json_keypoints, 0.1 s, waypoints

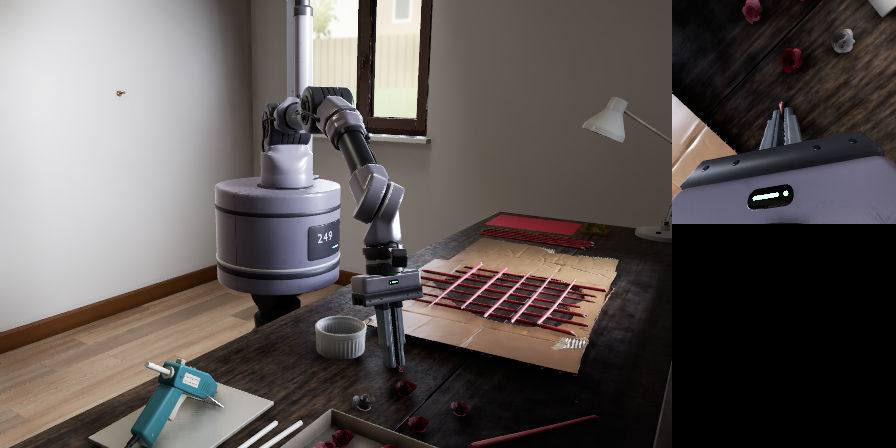R 583 -412 775, 21 -12 -97, -50 -87 0, 6. Camera 990 -1205 1200, -54 81 -22, 83 56 1
{"arm": {"points": [557.9, -397.5, 890.9, 589.9, -400.9, 774.6, 577.0, -423.5, 774.6]}}

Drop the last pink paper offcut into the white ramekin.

{"arm": {"points": [558.0, -398.4, 921.1, 588.2, -403.5, 804.6, 578.5, -421.1, 804.6]}}
